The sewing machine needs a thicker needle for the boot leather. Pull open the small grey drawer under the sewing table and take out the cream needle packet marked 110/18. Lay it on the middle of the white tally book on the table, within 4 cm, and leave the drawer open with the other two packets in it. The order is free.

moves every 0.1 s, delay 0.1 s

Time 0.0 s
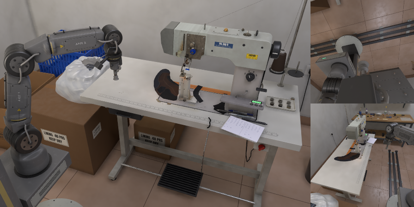C536 R455654514500600500593500464040e375612479

hold
R500507502503500499500
R501518505508500497500
R502528508513500495500
R502534510515500494500
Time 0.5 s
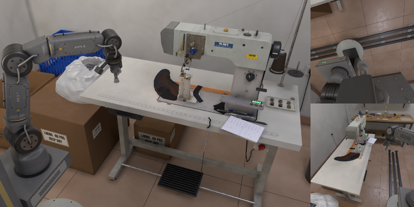C536 R455661516504599511593500464040e373611477

R502536511516500494500
R502537511517500494500
R502537511517500493500
R502537511517500493500
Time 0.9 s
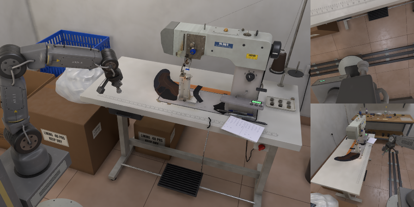C536 R456678522514592536593500464040e370611474

R502536511517500494500
R502536510517500494500
R503537511517500493500
R502537511517500493500
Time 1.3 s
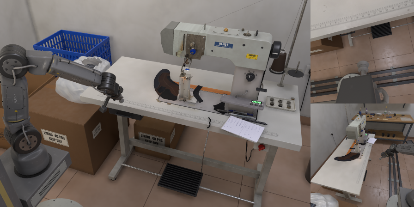C536 R457694527522578558593500464040e374612476

R502537511517500494500
R503536511517500494500
R503536511517500493500
R503536511517501493500
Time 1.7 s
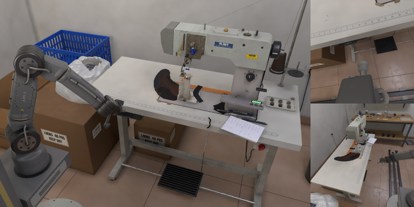C536 R458711531529559576593501464040e387616484

R504536511517501493500
R503536511517500493500
R503536511517500493500
R503537510517501493500
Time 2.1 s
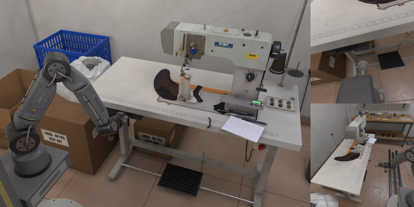C536 R459728536534534588593500464040e408631494

R502537510517500493500
R502536511517500493500
R502533510516500494500e530555518
R502527507512500495500e517547521
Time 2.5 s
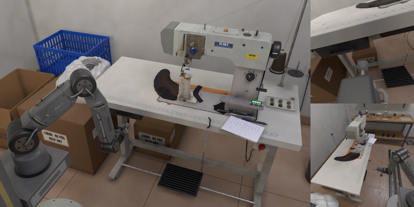C536 R461744541536507593593500464040e425655501

R500517505508500497500e507530517
R500506502
hold
hold
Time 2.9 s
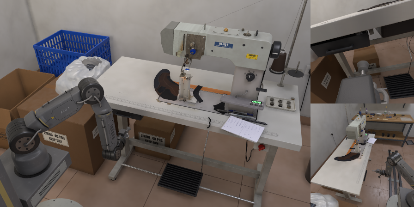C536 R461748542536500593593500464040e427663506

R500500502
R504499514
R509498527
R513497536
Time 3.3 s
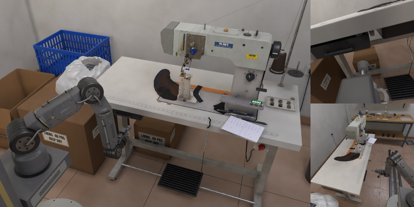C536 R463748548536500593593500464040e426663507

R514497540
R512498534
R509499524500500500460
R506500518
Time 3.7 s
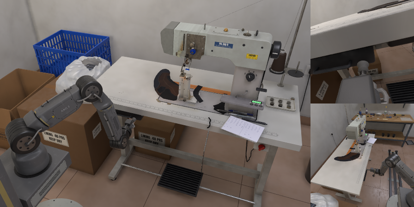C536 R468747563536500593593500464040e424664512

R505500514
R503500507
hold
hold
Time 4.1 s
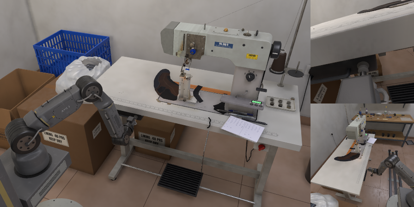C536 R470747566536500593593500464000e424665513

hold
hold
R495500486
R489500472
R486500462
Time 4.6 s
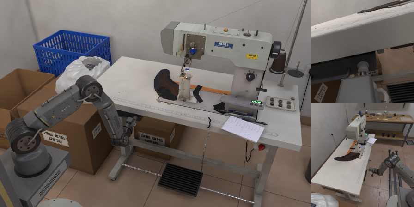C536 R468747561536500593593500464000e424663511

R485500459
R484500457
R484500456
R484500457e505500492
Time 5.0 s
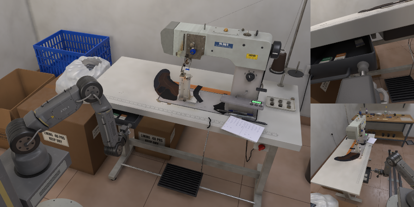C536 R461747543536500593593500464000e426661506

R484500457e503504498
R484501457e503508501
R484501458e503511504
R486501463e503512505
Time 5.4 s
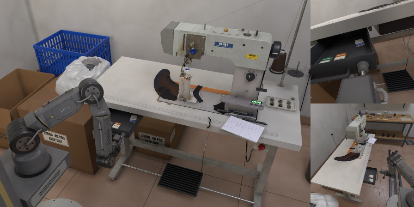C536 R453747525536500593593500464000e427664506

R491500472499500501500e502509503
R496500484e502504499
R499500493
hold
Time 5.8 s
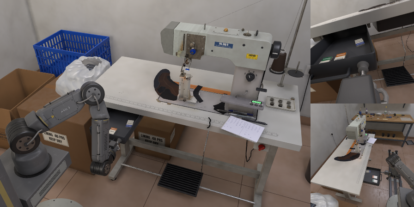C536 R451747517536500593593500464000e428667507

hold
R501500498500500500530
hold
hold
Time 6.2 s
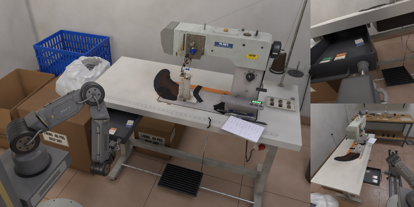C536 R451747517536500593593500464000e428667507

hold
hold
hold
R499500499499500501500
R496497494495500502500
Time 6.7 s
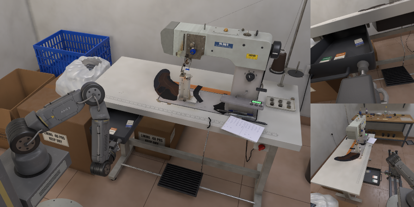C536 R451747517536501593593500464040e428667507

R495494489491500503500
R496490492487500505500
R498488498484500506500
R499487501483500506500
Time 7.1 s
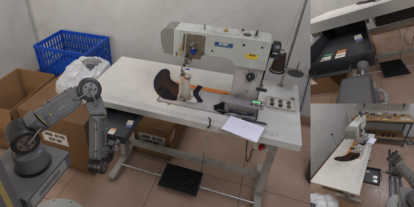C536 R449743513536518592593500464040e421655509

R500488502484500506500
R500487503484500506500
R500487504483500506500
R500488505483500506500
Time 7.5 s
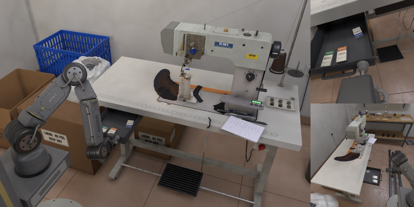C536 R449738514533544584593500464040e406639511

R501490508484500507500
R504493515484500507500
R507497521483500506500
R508498525483500506500e471493509
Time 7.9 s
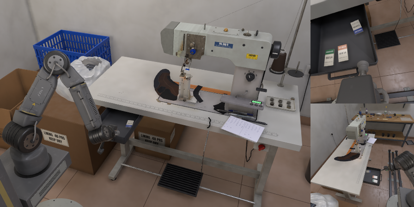C536 R450734520526566570593501464040e391630512

R508499527483500506500
R508499528483500506500
R508499527484500506500
R508499527484501506500
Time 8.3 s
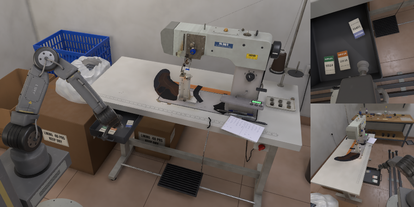C536 R454733532519584550593500464040e382631518

R508499527483501506500e488518526
R508499527483500506500e490524529
R508500526484500506500e494527528
R507500522487501505500
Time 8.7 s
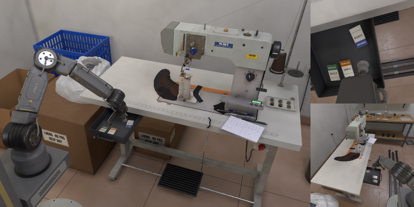C536 R458733544511596527593500464040e378640530

R504500517490501504500
R502500508494500502500
R501500503
hold
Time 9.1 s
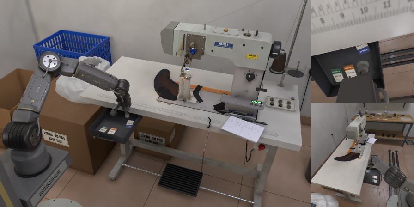C536 R459733550506599514593499464040e378646534

hold
R501517503
R503533505
R504536505e511521509
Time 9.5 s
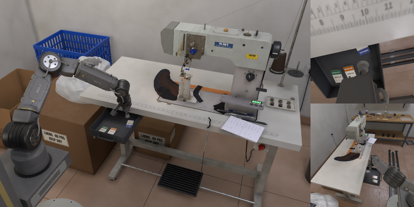C536 R460738551506599514593500464040e381649536

R502531505501500500460e509519508
R502524504e507515506
R501517502e505510504
R500509501e503505502
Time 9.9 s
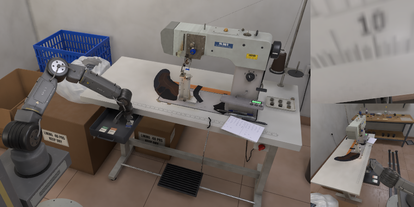C536 R461750553506599515593500464040e384656539

R500503500e501501500
hold
hold
hold
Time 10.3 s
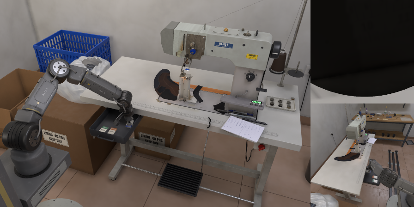C536 R461751553506599515593500464000e384657539

hold
R498487495500500500500
R497471491
R498459487
R501456484e490476488
